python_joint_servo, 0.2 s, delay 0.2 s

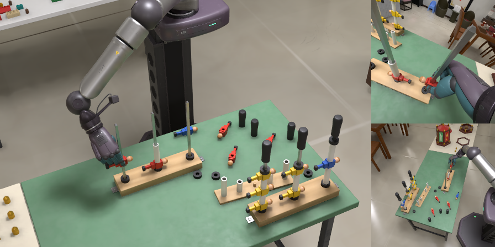R joints 40 77 -33 58 -96 -69 90, 511 -423 129, 0 31 -95, 100 -1 0, 8, tips 15 30 125, 15 62 126, 7 45 63, -10 43 56, -22 42 51. Torso joints 805. Base. Camera 1781 -709 1464, -68 28 -68, 41 91 -4
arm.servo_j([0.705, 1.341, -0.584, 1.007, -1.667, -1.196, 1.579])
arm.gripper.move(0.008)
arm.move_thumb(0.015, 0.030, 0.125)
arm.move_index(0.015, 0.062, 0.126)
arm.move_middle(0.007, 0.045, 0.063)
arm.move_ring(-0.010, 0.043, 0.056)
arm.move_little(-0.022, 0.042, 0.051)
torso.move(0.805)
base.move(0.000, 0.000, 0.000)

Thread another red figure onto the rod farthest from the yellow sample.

arm.servo_j([0.735, 1.481, -0.553, 0.914, -1.620, -1.140, 1.536])
arm.gripper.move(0.000)
arm.move_thumb(0.016, 0.036, 0.124)
arm.move_index(0.016, 0.057, 0.125)
arm.move_ring(-0.010, 0.042, 0.056)
arm.move_little(-0.021, 0.041, 0.051)
